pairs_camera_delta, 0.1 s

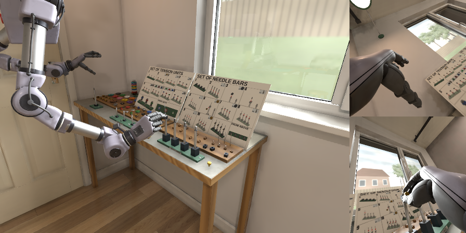R -60 6 845, 71 -24 66, 47 -54 -70, 9, tips 15 35 125, 21 58 125, 5 59 125, -12 41 59, -27 39 54. L -490 -326 1252, 84 22 49, -41 86 31, 96, tips 15 12 123, 26 -105 124, 5 -106 125, -16 -106 122, -40 -102 103. Base. Camera 434, 1 -94 -35

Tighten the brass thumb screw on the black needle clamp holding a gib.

R: position x=+1 y=+0 z=-1 rotation rx=+8.5 ry=-3.2 rz=+8.6 grip=-9 thumb thumb_x=+1 thumb_y=+4 thumb_z=-1 index index_x=+0 index_y=-2 index_z=+0 middle middle_x=+0 middle_y=-2 middle_z=-1 ring ring_x=+0 ring_y=+0 ring_z=+2 little little_x=+0 little_y=+0 little_z=+2 | L: position x=+0 y=+0 z=+0 rotation rx=-0.1 ry=-0.1 rz=+0.1 thumb thumb_x=+0 thumb_y=+0 thumb_z=+0 index index_x=+0 index_y=+0 index_z=+0 middle middle_x=+0 middle_y=+0 middle_z=+0 | base forward=+0 left=+0 turn_left=+0.0
